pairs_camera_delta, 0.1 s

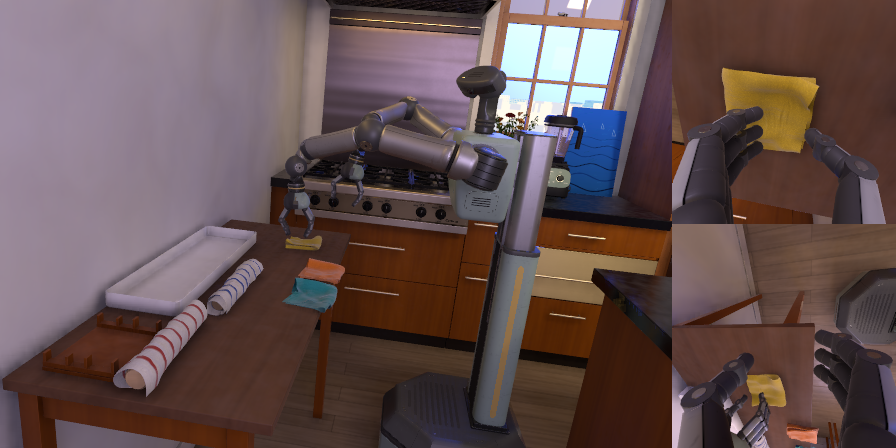R 34 -101 1919, -29 94 20, 95 30 -7, 70, tips 0 -45 145, 23 43 146, 0 43 146, -23 43 147. L -139 26 1731, 0 97 26, -100 -1 4, 48, tips 0 33 145, 23 -32 147, 0 -32 146, -23 -32 147. Base. Camera 545, 8 -96 -27

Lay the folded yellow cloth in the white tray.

R: position x=+0 y=+0 z=+0 thumb thumb_x=+0 thumb_y=+1 thumb_z=+0 index index_x=+0 index_y=+0 index_z=+0 middle middle_x=+0 middle_y=+0 middle_z=+0 ring ring_x=+0 ring_y=+0 ring_z=+0 | L: position x=-3 y=-4 z=-1 grip=+1 thumb thumb_x=+0 thumb_y=+1 thumb_z=-1 index index_x=+0 index_y=+0 index_z=+0 middle middle_x=+0 middle_y=+0 middle_z=+0 ring ring_x=+0 ring_y=+1 ring_z=+0 | base forward=+0 left=+0 turn_left=+0.0
